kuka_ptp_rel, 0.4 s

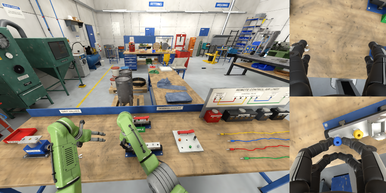R joints -34 14 52 49 66 -155 -153, 499 81 97, 0 0 -100, -30 -95 0, 12, tips 18 -14 146, 18 14 146, -18 5 143, -18 -6 143. L joints 22 -16 70 77 137 144 -154, 516 314 157, 38 -9 -92, 11 -98 15, 126, tips 18 74 147, 18 -74 147, -18 -74 147, -18 74 147. Torso joints 724. Base. Camera 123 -3 732, 84 -5 -54, -6 -100 0

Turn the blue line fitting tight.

R: PTP_REL {A1 -0.31, A2 1.32, A3 5.62, A4 -11.12, A5 -8.64, A6 10.40, A7 39.43}
R: GRIP(0.1)
R: SET_thumb({thumb_x -0.1, thumb_y -2.8, thumb_z 2.1})
R: SET_index({index_x 0.0, index_y 3.4, index_z 3.0})
R: SET_middle({middle_x 0.0, middle_y 3.6, middle_z 3.2})
R: SET_ring({ring_x 0.0, ring_y -3.7, ring_z 2.3})
